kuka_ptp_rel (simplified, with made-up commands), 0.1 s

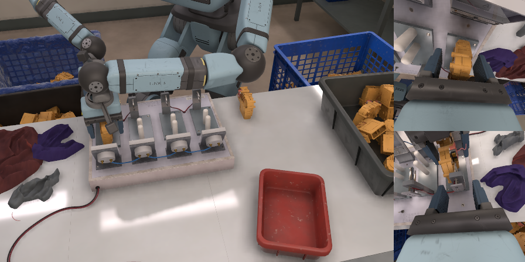R joints 74 20 -98 95 19 -36 67, 640 77 113, 61 62 -50, 71 -71 0, 51. L joints 63 23 -62 72 65 -96 90, 711 171 100, -3 -6 -100, 75 -66 2, 66. Torso joints 237. Camera 1174 775 753, -61 -40 -68, -55 84 0

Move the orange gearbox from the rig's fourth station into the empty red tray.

L: PTP_REL {A1 -0.04, A2 0.01, A3 -0.01, A4 -0.05, A5 -0.02, A6 0.05, A7 -0.05}
